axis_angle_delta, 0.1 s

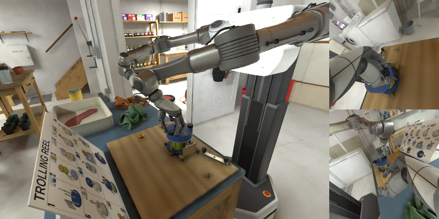R 537 -292 212, -71 41 -57, 50 87 0, 22, tips 14 24 134, 16 77 135, 7 47 80, -11 44 71. L 593 60 131, 0 1 -100, 69 -72 -1, 30, tips 15 -28 134, 26 -73 135, 6 -74 136, -11 -43 71. Base. Camera 852 558 498, -39 -82 -43, -89 44 -4

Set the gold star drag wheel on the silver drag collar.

right position: 0.0 0.0 0.0; gripper: 2.2; thumb: 0.0 0.0 0.0; index: -0.1 0.0 0.0; middle: 0.0 0.0 0.0; ring: 0.0 0.0 0.0
left position: 0.0 0.0 0.3; thumb: 0.0 0.0 0.0; index: 0.0 0.0 0.0; middle: 0.0 -0.1 0.0; ring: 0.0 0.0 -0.1
base: 0.0 0.0 0.0
